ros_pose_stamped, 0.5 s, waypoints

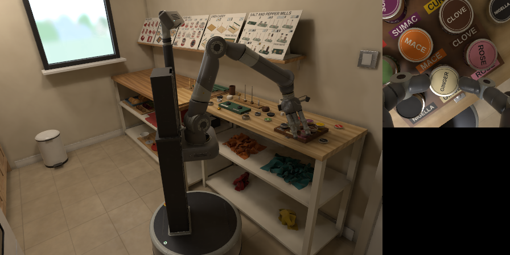R 597 -13 48, 25 -10 -96, -13 -99 7, 37, tips 0 -34 159, 30 105 171, 0 27 161, -30 105 171. Base. Camera 3 -1243 675, 2 91 -42, 100 -5 -8
pose: {position: {x: 0.5966, y: -0.0131, z: 0.0475}, orientation: {x: 0.989, y: -0.058, z: 0.128, w: 0.042}}
gripper: {position: 0.0370}
thumb: {thumb_x: 0.0000, thumb_y: -0.0337, thumb_z: 0.1588}
index: {index_x: 0.0303, index_y: 0.1049, index_z: 0.1710}
middle: {middle_x: 0.0000, middle_y: 0.0266, middle_z: 0.1607}
ring: {ring_x: -0.0303, ring_y: 0.1046, ring_z: 0.1711}
base: {forward: 0.0000, left: 0.0000, turn_left: 0.000}

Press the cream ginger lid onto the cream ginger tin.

pose: {position: {x: 0.5985, y: -0.0141, z: 0.0252}, orientation: {x: 0.989, y: -0.062, z: 0.130, w: 0.042}}
gripper: {position: 0.0235}
thumb: {thumb_x: 0.0000, thumb_y: -0.0137, thumb_z: 0.1488}
index: {index_x: 0.0303, index_y: 0.1029, index_z: 0.1720}
middle: {middle_x: 0.0000, middle_y: -0.0044, middle_z: 0.1427}
ring: {ring_x: -0.0303, ring_y: 0.1036, ring_z: 0.1720}
